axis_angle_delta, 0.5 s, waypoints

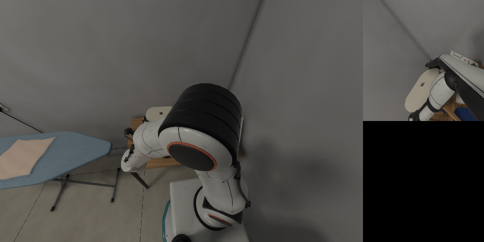R 502 205 420, 97 9 -21, 11 -99 10, 136, tips 20 -25 168, 32 165 170, 5 164 172, -22 182 158, -46 153 142. Base. Camera 17 148 920, 64 -8 -76, -13 -99 0

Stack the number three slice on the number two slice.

position: -0.1 0.0 -0.8; rotation: -0.14 -0.69 -0.71 1.1; thumb: 0.0 0.9 0.4; index: 0.1 0.6 -0.3; middle: 0.1 -1.1 0.2; little: -0.1 0.4 -0.3
base: 0.0 0.0 0.0
